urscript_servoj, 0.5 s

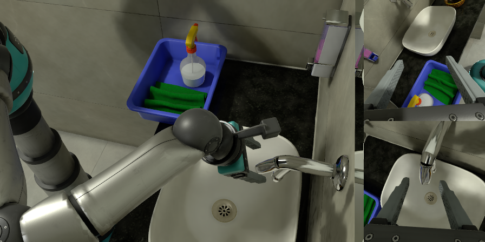R joints -46 78 46 109 -103 59 41, 399 -442 304, 55 3 -83, -41 -86 -30, 56. L joints 54 54 -37 106 114 -78 115, 397 91 417, 3 -80 -60, -94 18 -29, 80. Torso joints 417. Camera 146 -707 886, 24 58 -78, 88 -47 -8
servoj([-0.8031, 1.3630, 0.7967, 1.8997, -1.7951, 1.0230, 0.7204]) # right
rq_move(76) # right
servoj([0.9395, 0.9455, -0.6477, 1.8446, 1.9817, -1.3598, 2.0010]) # left
rq_move(0) # left
set_torso([0.417])

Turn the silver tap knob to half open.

servoj([-0.8411, 1.5261, 0.6062, 1.7872, -1.7693, 0.7714, 0.7770]) # right
